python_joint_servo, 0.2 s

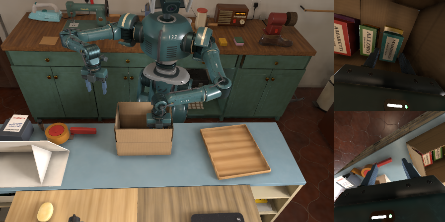R joints 91 49 -76 105 92 -102 51, 454 -217 239, 4 1 -100, -9 100 1, 67. L joints 81 28 -88 87 82 -87 79, 504 115 97, 1 1 -100, -35 94 0, 55. Torso joints 450. Base. Camera 1307 334 1056, -70 -16 -69, -28 96 6
right.servo_j([1.580, 0.856, -1.320, 1.830, 1.614, -1.785, 0.891])
right.gripper.move(0.067)
left.servo_j([1.413, 0.495, -1.534, 1.516, 1.425, -1.526, 1.381])
left.gripper.move(0.055)
torso.move(0.450)
base.move(0.000, 0.000, 0.000)

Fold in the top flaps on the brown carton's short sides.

right.servo_j([1.553, 0.899, -1.303, 1.879, 1.557, -1.710, 0.710])
right.gripper.move(0.027)
left.servo_j([1.484, 0.500, -1.483, 1.539, 1.483, -1.616, 1.392])
